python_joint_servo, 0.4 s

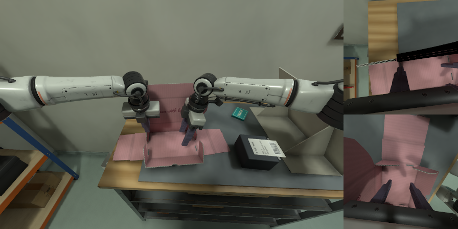R joints 92 25 -100 85 -80 71 -37, 501 -53 73, -2 21 -98, -100 -9 0, 64. L joints 95 27 -101 93 -98 77 -109, 532 111 87, 21 1 -98, 6 -100 0, 0. Torso joints 362. Base. Head 0 42. Camera 152 0 518, 74 0 -67, 0 -100 0
right.servo_j([1.601, 0.428, -1.747, 1.475, -1.400, 1.243, -0.646])
right.gripper.move(0.064)
left.servo_j([1.651, 0.478, -1.766, 1.617, -1.708, 1.336, -1.911])
left.gripper.move(0.000)
torso.move(0.362)
base.move(0.000, 0.000, 0.000)
head.move(-0.001, 0.734)

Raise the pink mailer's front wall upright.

right.servo_j([1.729, 0.483, -1.752, 1.629, -1.391, 1.392, -0.536])
left.servo_j([1.637, 0.475, -1.774, 1.606, -1.719, 1.322, -1.915])
